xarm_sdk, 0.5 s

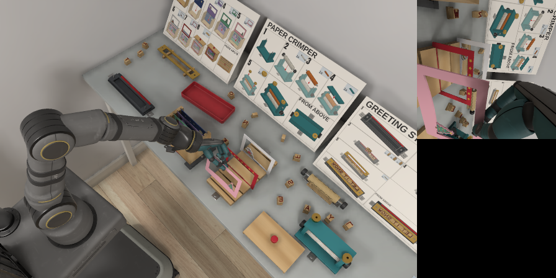R 458 -267 171, -18 -78 -61, 98 -16 -8, 0, tips 13 32 105, 14 44 106, 6 37 60. Base. Camera 55 -513 1079, 42 32 -85, 61 -79 1
arm.set_servo_cartesian([457.9, -267.0, 171.3, -172.3, 52.3, 86.9])
arm.set_gripper_position(0)
arm.move_thumb(12.7, 32.4, 104.8)
arm.move_index(13.8, 43.7, 105.7)
arm.move_middle(5.5, 36.6, 59.7)
base.move(0.0, 0.0, 0.0)

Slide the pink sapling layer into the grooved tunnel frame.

arm.set_servo_cartesian([478.4, -169.1, 231.0, -178.6, 53.4, 81.6])
arm.move_thumb(13.0, 35.5, 103.9)
arm.move_index(14.2, 40.9, 104.9)
arm.move_middle(5.5, 36.6, 59.6)
base.move(0.1, 0.1, 0.0)
